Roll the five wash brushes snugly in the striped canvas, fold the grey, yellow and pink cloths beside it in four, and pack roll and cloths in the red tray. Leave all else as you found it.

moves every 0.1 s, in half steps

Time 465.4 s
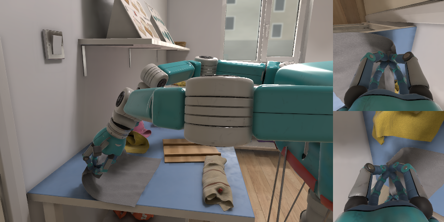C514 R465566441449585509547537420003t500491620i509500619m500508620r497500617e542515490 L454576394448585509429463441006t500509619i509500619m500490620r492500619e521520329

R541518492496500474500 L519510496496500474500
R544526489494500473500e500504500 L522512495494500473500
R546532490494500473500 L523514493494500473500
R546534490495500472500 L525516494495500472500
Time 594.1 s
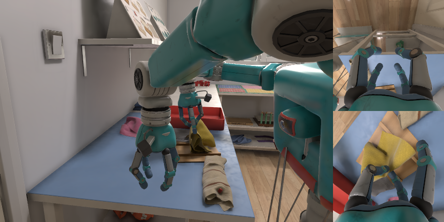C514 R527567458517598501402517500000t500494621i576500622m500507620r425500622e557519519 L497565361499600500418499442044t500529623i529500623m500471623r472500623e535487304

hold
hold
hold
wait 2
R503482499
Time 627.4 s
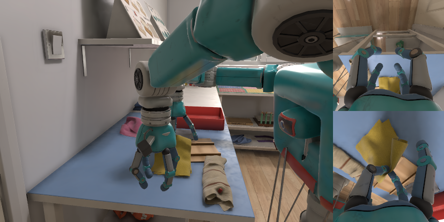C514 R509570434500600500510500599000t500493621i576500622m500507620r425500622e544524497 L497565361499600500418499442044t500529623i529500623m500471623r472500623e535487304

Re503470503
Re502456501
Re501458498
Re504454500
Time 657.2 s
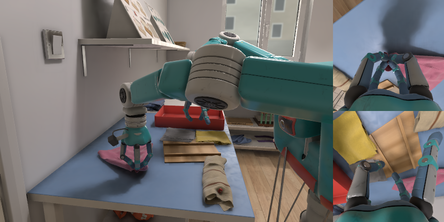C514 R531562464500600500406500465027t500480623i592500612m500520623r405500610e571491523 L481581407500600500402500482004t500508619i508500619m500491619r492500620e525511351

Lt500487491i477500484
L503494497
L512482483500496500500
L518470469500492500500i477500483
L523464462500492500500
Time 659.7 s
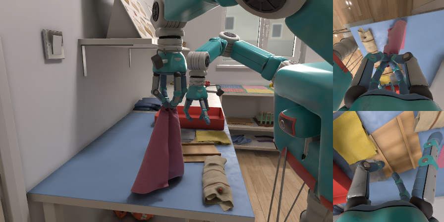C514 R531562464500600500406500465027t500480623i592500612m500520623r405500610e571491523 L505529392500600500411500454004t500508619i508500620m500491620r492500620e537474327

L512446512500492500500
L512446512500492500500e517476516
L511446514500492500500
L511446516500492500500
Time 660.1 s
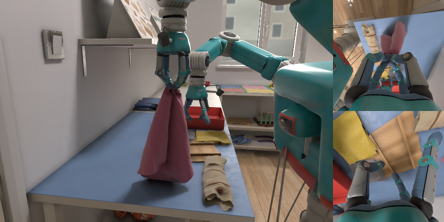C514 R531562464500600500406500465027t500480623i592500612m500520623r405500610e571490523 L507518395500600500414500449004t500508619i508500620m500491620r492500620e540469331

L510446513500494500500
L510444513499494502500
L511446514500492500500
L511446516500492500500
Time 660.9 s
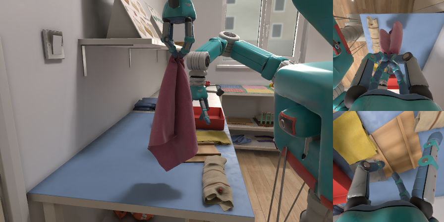C514 R531562464500600500406500465027t500480623i592500612m500520623r405500610e571490523 L510500400501600500418500442004t500508619i508500620m500491620r492500620e545464339

hold
hold
hold
hold
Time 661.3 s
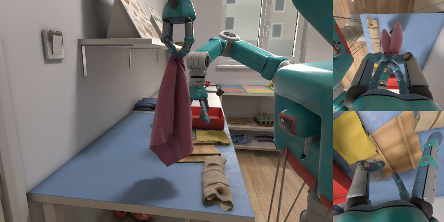C514 R531562464500600500406500465027t500480623i592500612m500520623r405500610e571490523 L510500400500600500418500442004t500508619i508500620m500491620r492500620e545464339

hold
hold
hold
hold
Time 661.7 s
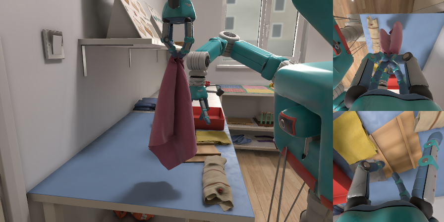C514 R531562464500600500406500465027t500480623i592500612m500520623r405500610e571490523 L510500400501600500418500442004t500508619i508500620m500491620r492500620e545465339

hold
hold
hold
hold
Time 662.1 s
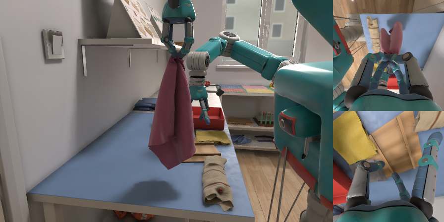C514 R531562464500600500406500465027t500480623i592500612m500520623r405500610e571490523 L510500400501600500418500442004t500508619i508500620m500491620r492500620e545465339

hold
hold
hold
hold
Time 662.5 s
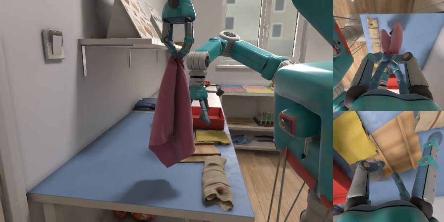C514 R531562464500600500406500465027t500480623i592500612m500520623r405500610e571490523 L510500400501600500418500442004t500508619i508500620m500491620r492500620e545465339

hold
hold
hold
hold
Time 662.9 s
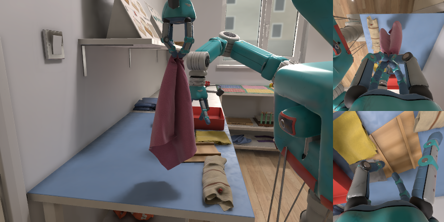C514 R531562464500600500406500465027t500480623i592500612m500520623r405500610e571490523 L510500400501600500418500442004t500508619i508500620m500491620r492500620e545465339

hold
hold
hold
hold
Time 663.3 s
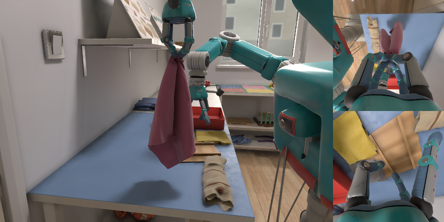C514 R531562464500600500406500465027t500480623i592500612m500520623r405500610e571490523 L510500400501600500418500442004t500508619i508500620m500491620r492500620e545465339

hold
hold
hold
hold
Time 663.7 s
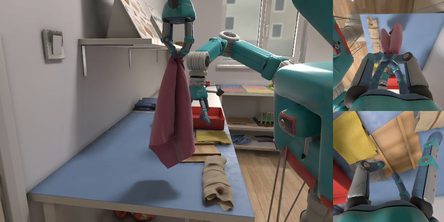C514 R531562464500600500406500465027t500480623i592500612m500520623r405500610e571490523 L510500400501600500418500442004t500508619i508500620m500491620r492500620e545465339

hold
hold
hold
hold
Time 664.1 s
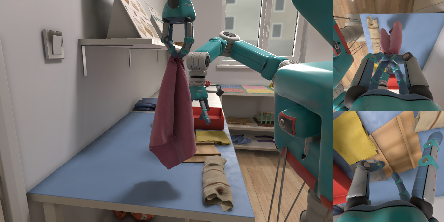C514 R531562464500600500406500465027t500480623i592500612m500520623r405500610e571490523 L510500400501600500418500442004t500508619i508500620m500491620r492500620e545465339

hold
hold
hold
hold
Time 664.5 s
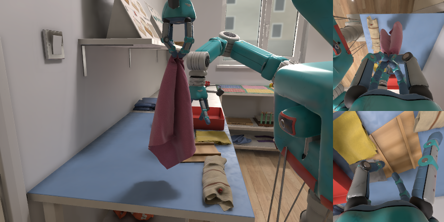C514 R531562464500600500406500465027t500480623i592500612m500520623r405500610e571490523 L510500400501600500418500442004t500508619i508500620m500491620r492500620e545465339

hold
hold
hold
hold
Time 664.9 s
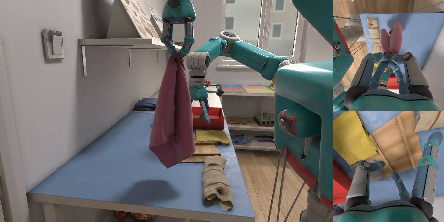C514 R531562464500600500406500465027t500480623i592500612m500520623r405500610e571490523 L510500400501600500418500442004t500508619i508500620m500491620r492500620e545465339

hold
hold
hold
hold
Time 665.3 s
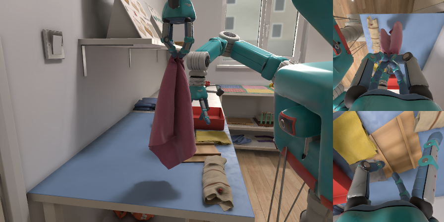C514 R531562464500600500406500465027t500480623i592500612m500520623r405500610e571490523 L510500400501600500418500442004t500508619i508500620m500491620r492500620e545465339

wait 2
Ri503500497
Rt500495502i501500499m500505502r501500500
Rt500480505i495500504m500520505r507500505
Rt500462504i487500508m500538504r515500510
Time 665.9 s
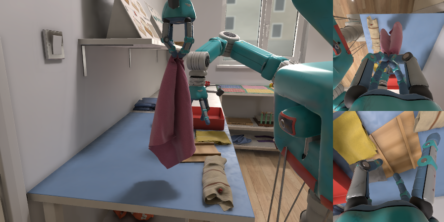C514 R531562464500600500406500465048t500469627i589500615m500530627r411500614e571490523 L510500400501600500418500442004t500508619i508500620m500491620r492500620e545465339

Rt500455498i483500509m500546498r518500510
Rm500536495r514500507
Rt500481495r507500502
Rt500491497
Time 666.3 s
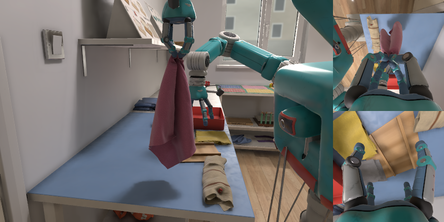C514 R531562464500600500406500465126t500429624i574500622m500570624r429500625e571490523 L510500400501600500418500442004t500508619i508500620m500491620r492500620e545465339

Rt500496499i498500501
Rt500499500
R502498501499500502500t500503501i497500501m500499500r501500500
R497494497494492508500t500506501i494500502m500494502r505500502 L503498499500506500500
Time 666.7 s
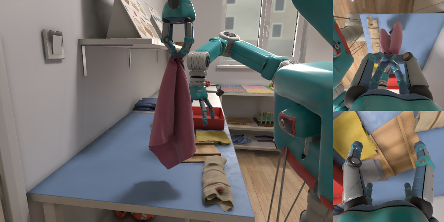C514 R531562464499600499406499465126t500428623i572500623m500571623r428500623e571490523 L510500400501600500418500442004t500508619i508500620m500491620r492500620e545465339

R492490492489482515500t500502500i498500500m500498500r502500500 L503498499500514500500
R489490491485478519500t500503501i495500502m500495502r505500502 L503496499500516500500
R489490491482476521500t500510502i483500503m500483503r517500503 L502496501500518500500
R490490489484476521500t500503499i497500499m500498499r502500499 L502496501502518501500
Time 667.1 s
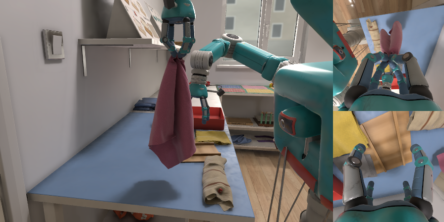C514 R528560462487598486415482451113t500436625i562500626m500561626r438500626e575492527 L510500400501600500412500453004t500508619i508500620m500491620r492500620e545465339

R490492487484476521500t500505501i493500501m500493501r507500501 L503498499502518501500
R490492487484476521500t500496498i507500497m500507497r492500497 L503496499499518502500
R491492490482476521500t500501500i500500499m500500499r500500499 L502496501499518502500
R491490490482476521500t500508501i488500501m500488501r512500501 L502498501500518500500
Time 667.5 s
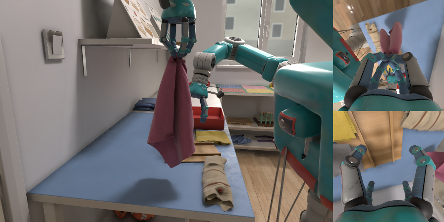C514 R525559459476593471429463440114t500436624i562500624m500562624r437500624e580495531 L510500400500600500406500465004t500508619i508500620m500491620r492500620e544466339

R490492487484476521500t500505499i498500499m500499499r501500499 L503498499500518500500
R491492485484476521500i500500499m500500499r500500499 L503498499500518500500
R491492485484476521500t500502499i499500499m500499499r500500499 L502496501500518500500
R493494486484476521500t500498500i502500499m500502499r497500499 L502496501500518500500
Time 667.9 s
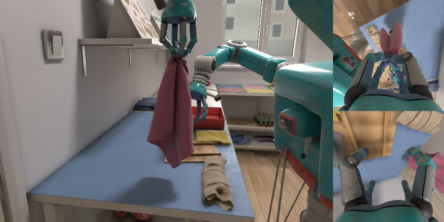C514 R523558455469584455447445435103t500441623i558500624m500558624r441500624e584498535 L510500400500600500402500478004t500508619i508500620m500491620r492500620e543466338

R491494485482476521500t500501500i498500500m500498500r502500500 L503498499500518500500
R493494486482476521500t500510500i486500500m500486500r514500500 L503498499500518500500
R493494486484476521500t500505499i497500499m500497499r503500499 L503496499500518500500
R494494484484476521500t500504499i498500499m500498499r502500499 L502496501500518500500
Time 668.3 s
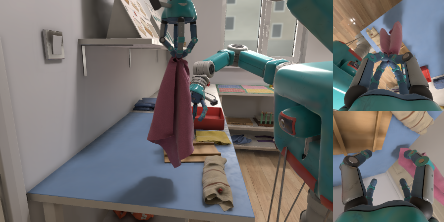C514 R521557452466572439468431435091t500447623i551500624m500551624r448500624e586503537 L510500400500600500400500491004t500508619i508500620m500491620r492500620e543467338

R492494483485476519500t500501500i497500500m500498500r502500500 L502498501500518500500
R492494483484476521500t500498500i499500500m500499500r500500499 L500498500500520500500
R494496484482476521500t500500501i496500500m500496500r504500500 L501498498500520500500
R494496484482476521500t500510500i485500499m500485499r515500499 L503496499500518500500
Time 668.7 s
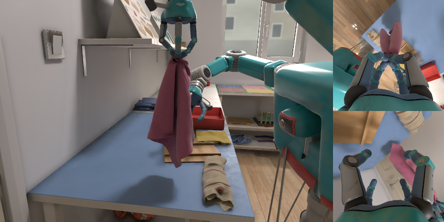C514 R519556448469558425490420441091t500446623i550500623m500550624r449500623e586509539 L510500400500600500400500506004t500508619i508500620m500491620r492500620e542468338

R494496484484476521500t500506500i497500500m500497500r504500500 L503496499500518500500
R495496482484476521500e490546502 L502498501500518500500
R495496482484476521500i499500500m500498500r503500500 L502498501500518500500
R495496482484476521500t500498500i501500500m500500499r500500499 L503496499500518500500
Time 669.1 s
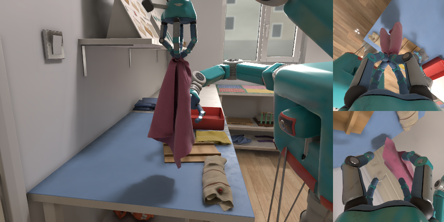C514 R518555444475544414512413452079t500452623i545500623m500545623r455500623e584520539 L510501400500600500402500519004t500508619i508500620m500491620r492500620e542469338

R495496482484476521500t500502500i498500500m500497500r503500500 L503496499500518500500
R496496481483476523500t500504500m500499500 L503498499500512500500
R496496481483474523500t500505500i497500500m500497500r503500500e483578484
R497496483484476521500t500505500e482584477
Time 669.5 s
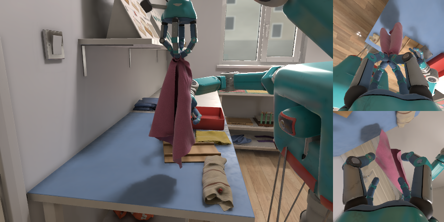C514 R517554440486529405534412468074t500456623i543500623m500542623r457500623e581534537 L510500400500600500403500526004t500508619i508500620m500491620r492500620e541469338

R497498483484476521500t500504499i493500499m500493499r507500499e484584473
R495498482484476521500t500511498i483500497m500483497r517500497
R495498482482476521500t500505500i496500500m500496500r504500500
R496496481482476521500t500505500i494500500m500495500r505500500e476556461
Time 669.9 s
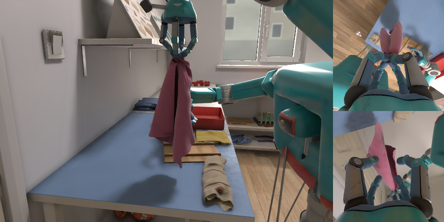C514 R516554436500516401551415486056t500464622i533500622m500532622r467500622e577549531 L510501400500600500403500525004t500508619i508500620m500491620r492500620e541469338

R498498479484476521500t500500501i503500501m500503501r497500501e475560454
R496498479484476521500t500502500i497500500m500498500r502500500
R496498481485478519500i500500501m500500501r501500501
R496496481484476521500t500504499i494500499m500495499r505500499
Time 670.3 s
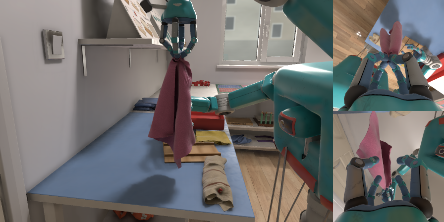C514 R515554431515505401564423506054t500465623i533500623m500533623r467500623e571560521 L510501400500600500403500525004t500508619i508500620m500491620r492500620e541469338

R497496481484476521500t500501500i500500501m500500501r500500501
R499498487488484512500t500504500i493500499m500493499r506500499e479522462
R501498494496494505500t500501501i502500501m500502501r498500501
Ri502500500
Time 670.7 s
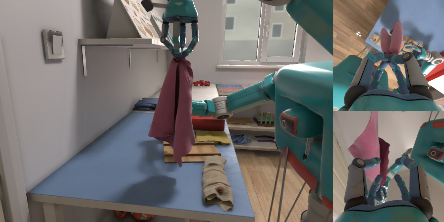C514 R515553429525500403570430517048t500468623i529500623m500530623r470500623e566563513 L511500399500600500403500525004t500508619i508500620m500491620r492500620e541469338

R499500508
Rm500502500 L497498507
hold
hold
